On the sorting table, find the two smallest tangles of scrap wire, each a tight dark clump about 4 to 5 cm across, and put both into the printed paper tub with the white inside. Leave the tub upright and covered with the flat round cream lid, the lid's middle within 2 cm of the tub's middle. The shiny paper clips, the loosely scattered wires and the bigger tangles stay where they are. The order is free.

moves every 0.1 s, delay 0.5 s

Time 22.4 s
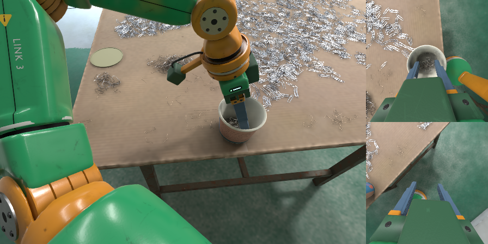C554 R594560275519596520573500431056e584525218 L529582314538593504511500401040e457519306

hold
hold
L500500503501499499500
L502500513503497498500
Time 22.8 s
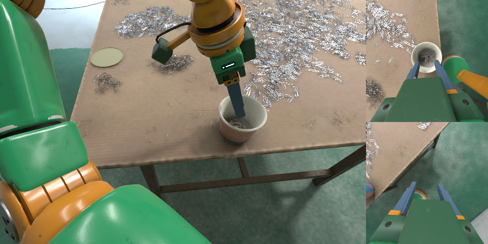C554 R594560275519596520573500431056e584525218 L525573313538592504511500401040e452517304

L503499528506494496500
L503498543510491493500e497499498
L500497556515489492500e496497496
L493493569519487491500e495498496
L483488579523487492500e493499496
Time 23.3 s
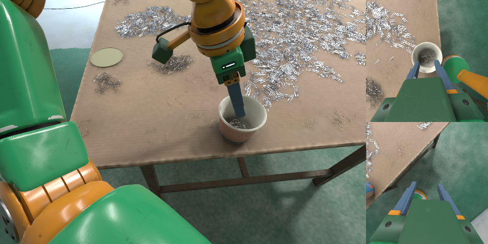C554 R594560275519596520573500431056e584525218 L526573314538592505511500401040e452518304

L472484584527488494500e492499496
L460480584529490496500e492498495
L448477578531492500500e491498493
L439475569531495504500e491498493
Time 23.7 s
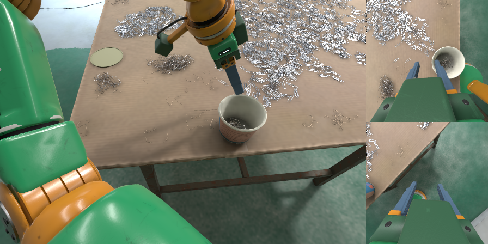C554 R594560275519596520573500431056e584525218 L526573332544587522524513404040e451518303

L435476555529498509500e491497493
L433481541526501514500e492498493
L434490527521505517500e491500494
L436499514515507519500e488503495
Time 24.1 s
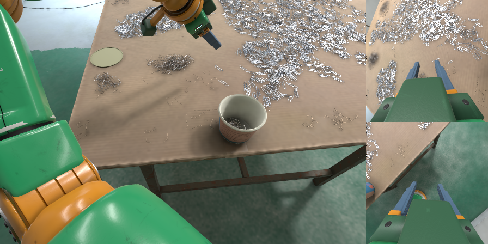C554 R594560275519596520573500431056e584525218 L514567368544568558541542419040e447518302

L440507503509507521500e487504495
L445516493504507520500e488505494
L451521485499507518500e491503494
L457522481496506516500e493501495
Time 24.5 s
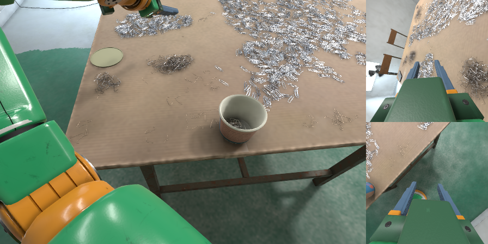C554 R594560275519596520573500431056e585525218 L487559392537543582533576445040e442517298

L464521481494505514500e495501497
L472518482494504511500e497501498
L480513486495503507500
L490507492497501504500
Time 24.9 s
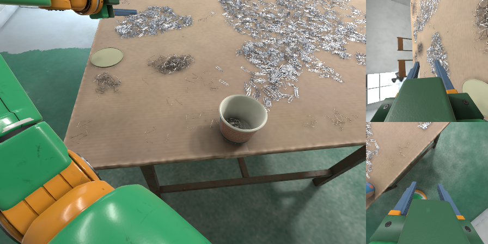C554 R594560275519596520573500431056e585525218 L461563394537542583502589454040e437519295

L497503496
hold
hold
hold
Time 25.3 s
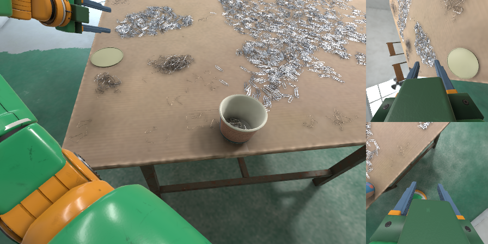C554 R594560275519596520573500431056e585525218 L445572386534556576479583448040e434519293

hold
hold
hold
L500498498
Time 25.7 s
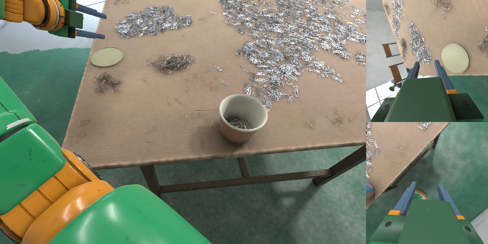C554 R594560275519596520573500431056e585525218 L442574384533559574476581446040e434519293

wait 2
L504515500497500502494
L507530501494501503500
L507528501494501502500
L505519500496500502500
L503511499
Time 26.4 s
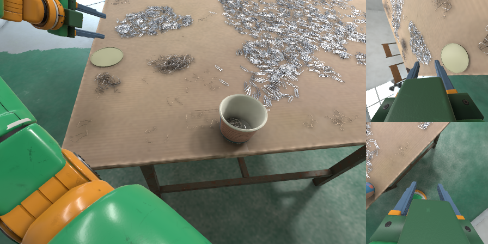C554 R594560275519596520573500431056e585525218 L442574383533559574476581446040e434519293

L501505498499500501500
hold
hold
hold
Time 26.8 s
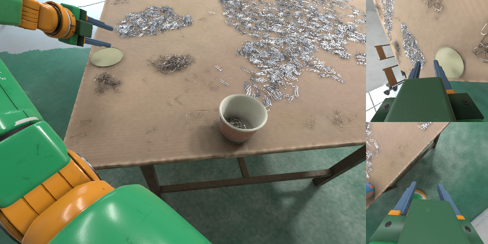C554 R594560275519596520573500431056e585525218 L444584384532565569473576441034e436522297

L499501499
L498503499
L498504499
L498504499
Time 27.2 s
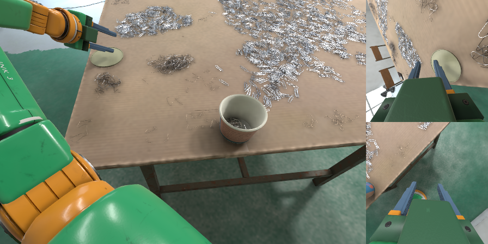C554 R594560275519596520573500431056e585525218 L445587384530567568472574439034e436523298

L498504499
L498504498
L498504498
L499504499
L499504499
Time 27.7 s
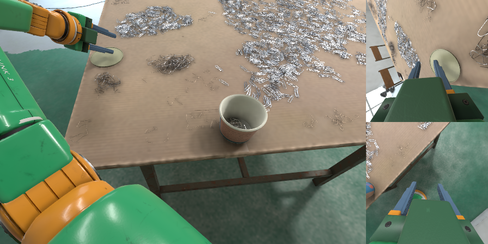C554 R594560275519596520573500431056e585525218 L444588384531567568472574439034e436524299

L500504498
L500499499
hold
hold
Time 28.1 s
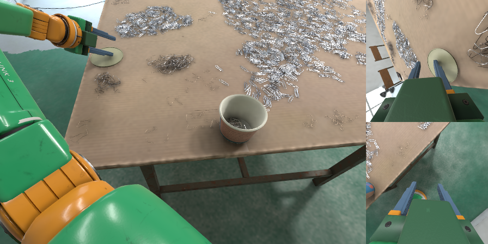C554 R594560275519596520573500431056e585525218 L443591384530567568472574439034e435526299

hold
hold
hold
L499501498
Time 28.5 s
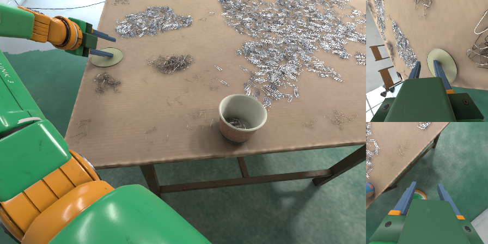C554 R594560275519596520573500431056e585525218 L443591385530567568472575439034e434526299

L497502498
L493502498
L488502498
L486502498
L485502499
L485502498
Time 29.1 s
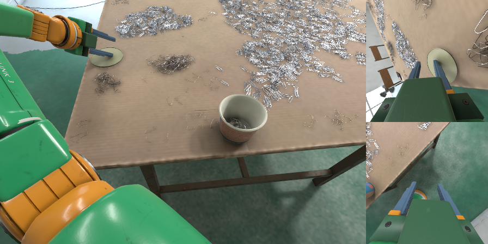C554 R594560275519596520573500431056e584525218 L442591384530567568472575439033e434526299

L486502498
L490502499
L494502499
hold
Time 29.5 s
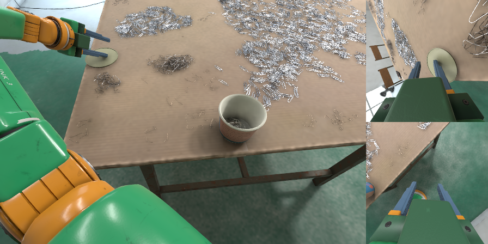C554 R594560276519596520573500431056e584525218 L438591384531566568473575440034e433528299

L498502500
hold
hold
L496490495506500497500
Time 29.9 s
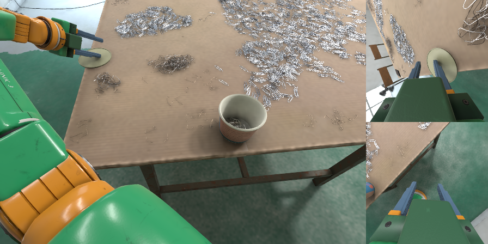C554 R594560276519596520573500431056e584525218 L433591384531567568472574439033e432530299

L490480490513500494500
L483483482515499493500
L478493476515499493500
L476499475515500493500
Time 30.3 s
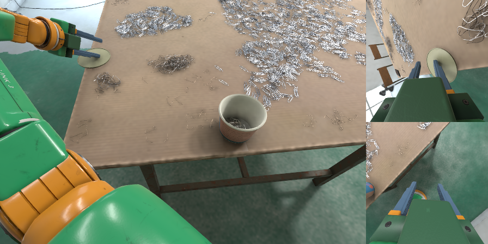C554 R594560276519596520573500431056e584525218 L433591384531567568472574439033e432530299

L476503476515500493500
L478506479515499493500e488524490
L481510483515499493500
L488514489513499494500
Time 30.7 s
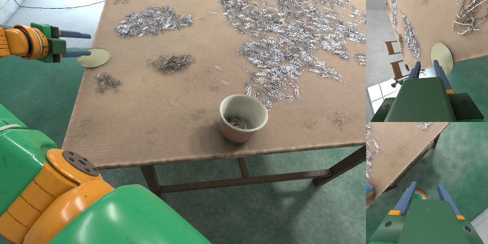C554 R594559275519596520573500431056e585525218 L428585378535550579479586454034e425530290

L495518495511500494500e503529515
L497515499510499496500e514524532
L498507503508499499500e520516539
L498507501505499500500
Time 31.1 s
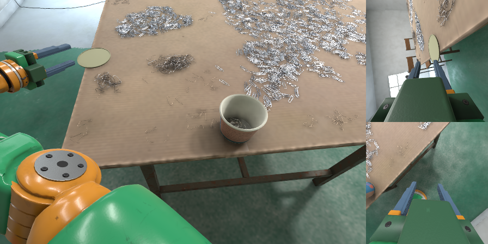C554 R594559275519596520573500431056e585525218 L418587368539526588490596476034e417539281

L498509499504499499500
L499508498505499499500
L500505499
L500502499502499499500
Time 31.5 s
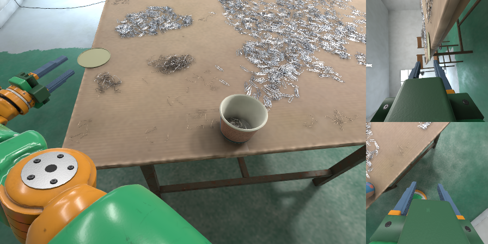C554 R595560275519596520573500431056e585525218 L416593367541508591498600493034e419551288

hold
L500500499
hold
hold
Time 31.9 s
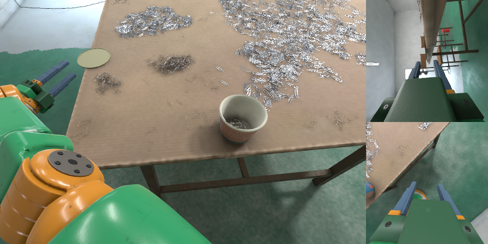C554 R594560275519596520573500431056e585525218 L416597366541501591499600499034e426560297

L505498504
L509498509500501500500
L511498510
L511498509
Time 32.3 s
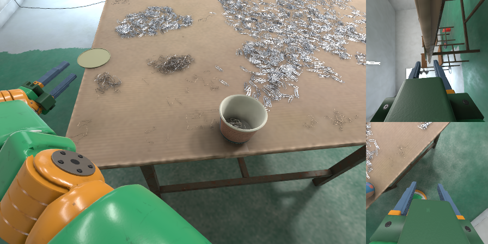C554 R594560275519596520573500431056e585525218 L416597367541500591500600500034e426563297

L508498507
L505498504e498498498
Le498499498
hold
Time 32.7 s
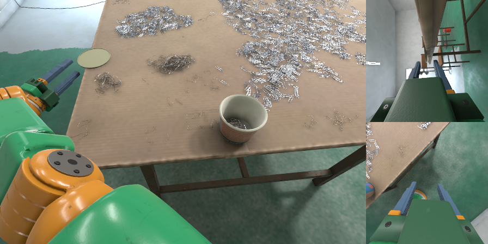C554 R594560275519596520573500431056e585525218 L418597370541500591500600500034e426562298

hold
L501500499
hold
hold
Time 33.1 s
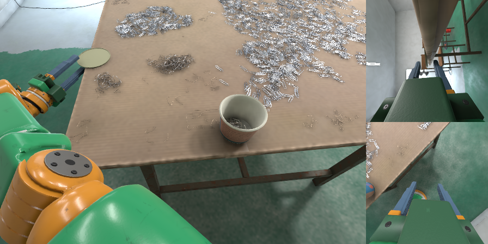C554 R594560275519596520573500431056e585525218 L421596373541500591500600500034e426560298

L500499499500500500466
hold
hold
hold
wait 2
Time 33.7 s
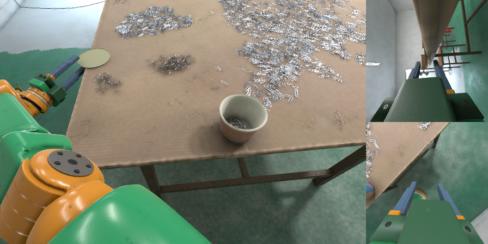C554 R594560275519596520573500431056e585525218 L421596373541500591500600500034e426560298

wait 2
L501485498500502500500
L503469497500505500500
L505456495501509500500
L510449493501513500500e493474488
L521452487501516501500e495473490
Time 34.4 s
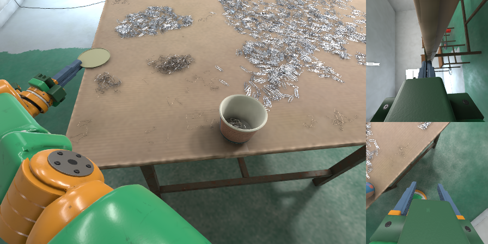C554 R594560275519596520573500431056e585525218 L421596373541500591500600500001e426560298

L532461481501518501500e496475487
L541476475501517500500
L548489471501517500500
L551496470500516500500
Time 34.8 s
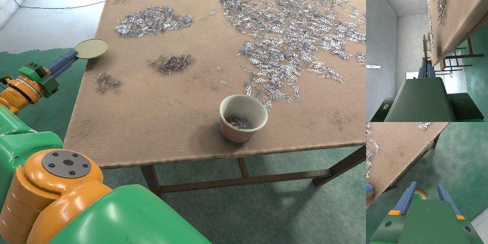C554 R594560275519596520573500431056e585525218 L422585372547501588500600500001e422551293

L552499470500516500500
L552499469501517501500
L551499469501517501500
L550500469500516500500
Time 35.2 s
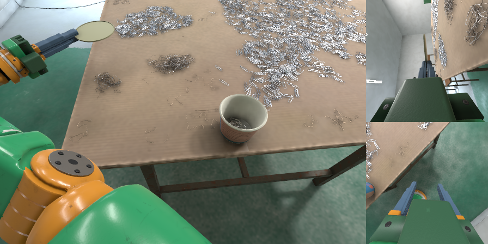C554 R594560275519596520573500431056e585525218 L434569366566502575498600499001e420538287

L549500469500516500500
L550500469500516501500
L549500468500516501500
L549500468500516501500
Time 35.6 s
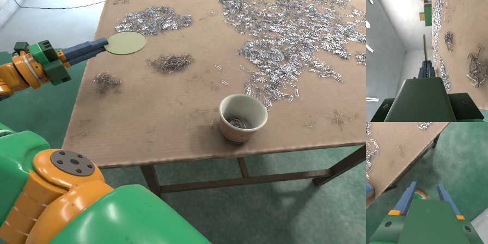C554 R594560275519596520573500431056e585525218 L457569353581502558498600500001e420532283

L548500468500516501500
L547503469500516501500
L544505471500515501500
L535505476500512501500
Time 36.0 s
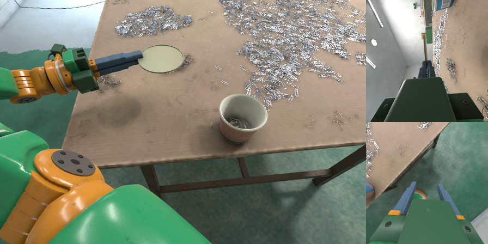C554 R594560275519596520573500431056e585525218 L479569341592502539498600500001e421529283

L524505482500509501500
L513504489500506500500
L506502494500503500500
hold
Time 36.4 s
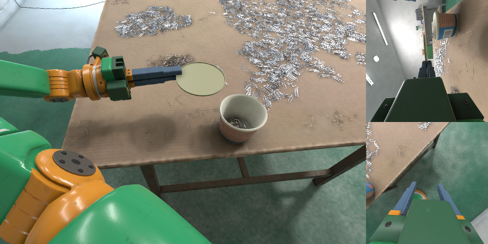C554 R594560275519596520573500431056e585525218 L500570328599503517497600500001e422532287

L501500498
hold
hold
L504504498
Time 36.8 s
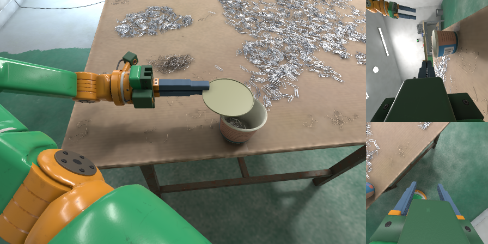C554 R594560275519596520573500431056e584525218 L512572321600503503497600500001e423537292

L508509497
L509511496
L508510496
L508507497
L506503498
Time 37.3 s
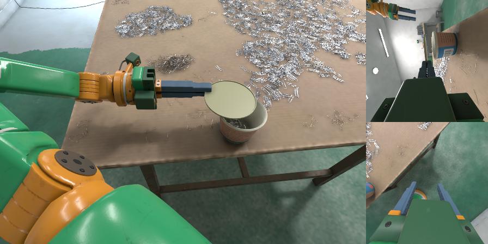C554 R594560275519596520573500431056e584525218 L512572321600504502496600500001e423537292

L504502499
L502502499
hold
hold
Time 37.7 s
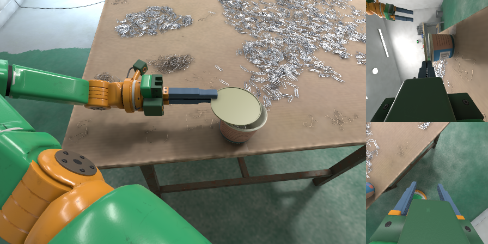C554 R594560275519596520573500431056e584525218 L516576319600503502497600500001e423542295

L500500499500500500535
hold
hold
hold
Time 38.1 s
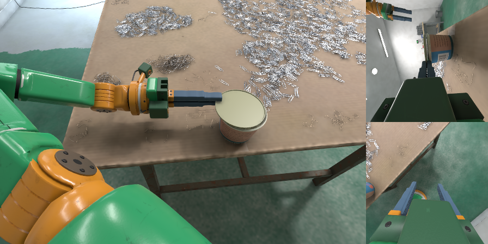C554 R594560275519596520573500431056e584525218 L518578319600503502497600500001e424544296

L497499499
L486499499
L475498499499500500500
L470492498
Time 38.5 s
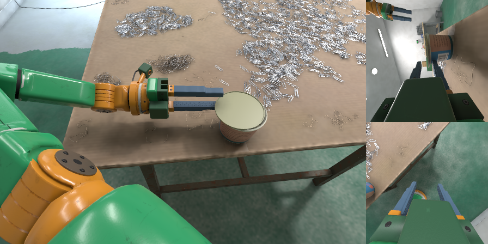C554 R594560275519596520573500431056e584525218 L518578319600504502496600500036e424544296

L468486498
L468478499e501471484
L471473499
L483481498
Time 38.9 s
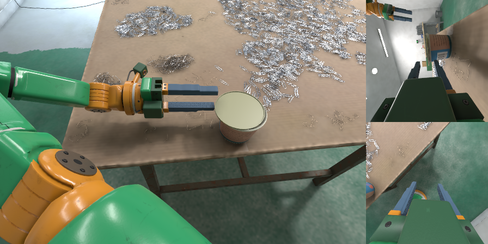C554 R594560275519596520573500431056e584525218 L514578319600504502496600500036e423542295

hold
hold
L500499499
hold
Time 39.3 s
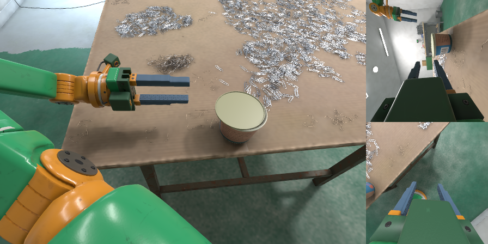C554 R594560275519596520573500431056e585525218 L500570319600505503495600499036e423531288

hold
L500500499
hold
hold
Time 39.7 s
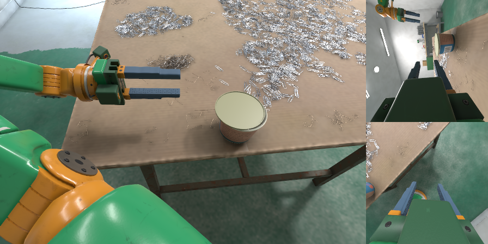C554 R594560275519596520573500431056e585525218 L497567319600504502496600499036e423527285

hold
hold
hold
hold
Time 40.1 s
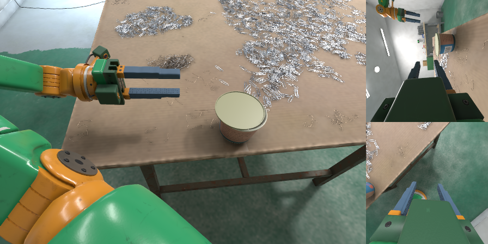C554 R594560275519596520573500431056e585525218 L497567319600504502496600499036e423527285

hold
hold
hold
hold
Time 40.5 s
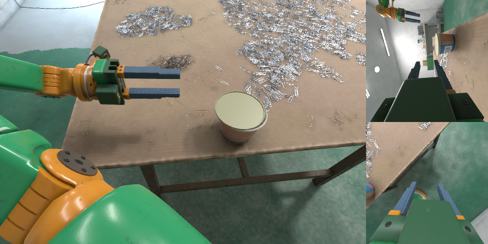C554 R594560275519596520573500431056e585525218 L497567319600504502496600499036e423527285

done
